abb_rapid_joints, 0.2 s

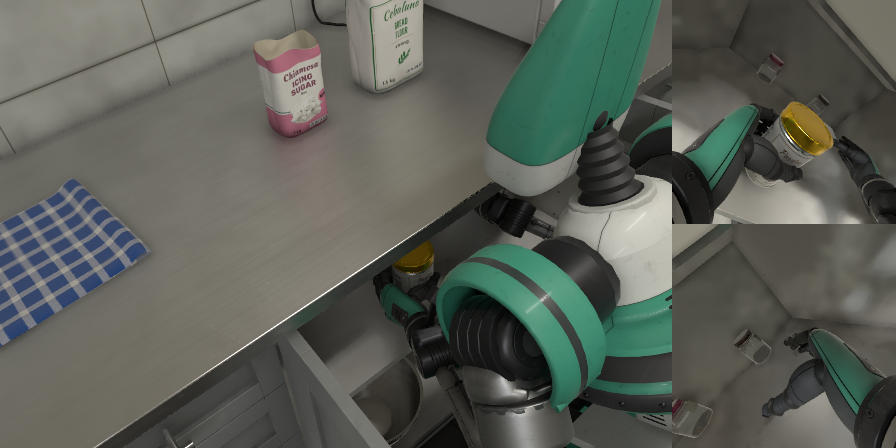R joints 16 12 -16 120 -37 -35 126, 630 -142 83, 80 55 -26, 56 -83 -1, 96, tips 15 -12 123, 21 104 125, 4 106 125, -13 107 122, -28 103 103. L joints -12 17 -14 137 6 -15 78, 473 60 83, 47 -85 -25, -87 -49 0, 71, tips 15 -4 126, 20 -89 126, 3 -90 125, -13 -90 121, -28 -90 109. Torso joints 17. Camera -90 577 944, 61 -39 -68, -61 -78 -10
T_ROB_R: MoveAbsJ [15.6,12.4,-16.3,119.9,-36.8,-34.9,125.6], vmax, fine, tool0;
T_ROB_R: g_MoveTo 96.0;
T_ROB_R: Set_thumb [14.8,-11.9,122.7];
T_ROB_R: Set_index [21.4,104.5,124.7];
T_ROB_R: Set_middle [4.0,106.3,125.4];
T_ROB_R: Set_ring [-12.7,106.8,121.6];
T_ROB_R: Set_little [-27.9,103.0,103.0];
T_ROB_L: MoveAbsJ [-12.0,17.2,-14.4,137.0,5.8,-14.8,78.3], vmax, fine, tool0;
T_ROB_L: g_MoveTo 70.8;
T_ROB_L: Set_thumb [14.9,-4.0,125.9];
T_ROB_L: Set_index [20.2,-89.3,126.1];
T_ROB_L: Set_middle [3.3,-90.4,125.0];
T_ROB_L: Set_ring [-13.1,-89.6,121.4];
T_ROB_L: Set_little [-27.8,-90.1,109.0];
Set_torso [16.9];

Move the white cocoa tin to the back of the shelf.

T_ROB_R: MoveAbsJ [15.5,12.4,-16.3,119.8,-36.8,-34.9,125.6], vmax, fine, tool0;
T_ROB_R: Set_thumb [14.8,-12.4,123.6];
T_ROB_R: Set_index [21.4,105.1,124.5];
T_ROB_R: Set_middle [4.0,106.5,125.3];
T_ROB_R: Set_ring [-12.6,106.7,121.6];
T_ROB_R: Set_little [-27.9,103.4,102.4];
T_ROB_L: MoveAbsJ [-7.6,15.9,-14.8,135.6,4.7,-17.9,79.9], vmax, fine, tool0;
T_ROB_L: g_MoveTo 55.9;
T_ROB_L: Set_thumb [16.0,-27.1,125.5];
T_ROB_L: Set_index [20.1,-76.1,126.2];
T_ROB_L: Set_middle [3.7,-84.5,124.4];
T_ROB_L: Set_ring [-12.6,-84.4,121.3];
T_ROB_L: Set_little [-27.7,-90.3,109.0];
